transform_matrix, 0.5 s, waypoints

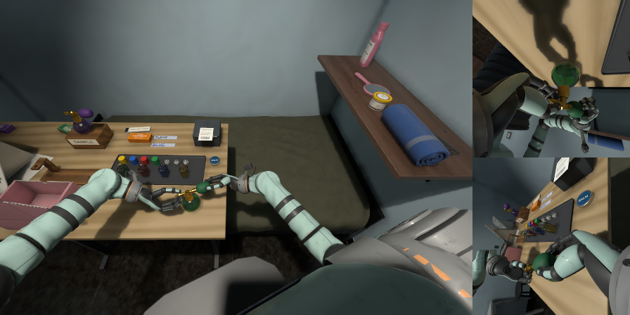R 429 -86 92, 1 100 6, 82 2 -57, 28, tips 14 16 105, 17 57 105, 4 57 105. L 432 8 97, -6 -100 0, 63 -4 77, 5, tips 13 -32 103, 20 -49 105, 6 -49 104. Base. Head -24 48. Camera 90 -33 651, 57 -27 -77, -41 -91 2
right matrix: 0.566 0.825 0.012 0.429 -0.052 0.022 0.998 -0.086 0.823 -0.565 0.055 0.092; gripper: 0.028; thumb: 0.014 0.016 0.105; index: 0.017 0.057 0.105; middle: 0.004 0.057 0.105
left matrix: 0.771 0.634 -0.058 0.432 -0.043 -0.039 -0.998 0.008 -0.635 0.772 -0.003 0.097; gripper: 0.005; thumb: 0.013 -0.032 0.103; index: 0.020 -0.049 0.105; middle: 0.006 -0.049 0.104
base: 0.000 0.000 0.000
head: -0.421 0.837

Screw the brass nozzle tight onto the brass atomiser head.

right matrix: 0.566 0.824 0.012 0.429 -0.052 0.022 0.998 -0.086 0.823 -0.566 0.055 0.092; gripper: 0.013; thumb: 0.016 0.043 0.097; index: 0.017 0.039 0.099; middle: 0.004 0.049 0.101
left matrix: 0.981 -0.187 -0.059 0.430 -0.059 0.007 -0.998 0.009 0.187 0.982 -0.004 0.096; gripper: 0.000; thumb: 0.014 -0.050 0.095; index: 0.018 -0.039 0.101; middle: 0.005 -0.041 0.100
head: -0.418 0.836
